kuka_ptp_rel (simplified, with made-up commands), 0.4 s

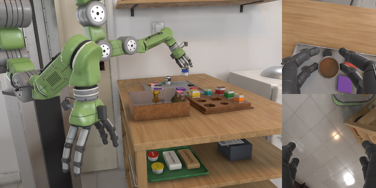R joints 10 -22 72 67 110 159 9, 451 -266 927, 0 -1 -100, -1 100 -1, 126, tips 18 -74 147, 18 74 147, -18 74 147, -18 -74 147. L joints 70 7 75 22 38 -85 91, 348 771 990, 39 42 -82, 73 -69 -1, 37, tips 18 26 147, 18 -26 147, -18 -29 147, -18 29 147. Torso joints 726. Base. Camera 830 -648 1226, -49 83 -27, 87 50 -4

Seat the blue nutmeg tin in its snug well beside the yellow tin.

L: PTP_REL {A1 -9.54, A2 -17.33, A3 12.17, A4 7.57, A5 -5.37, A6 -0.60, A7 9.80}
L: GRIP(36.5)
L: SET_middle({middle_x 0.0, middle_y 2.3, middle_z -0.8})
L: SET_ring({ring_x 0.0, ring_y -2.4, ring_z -0.9})
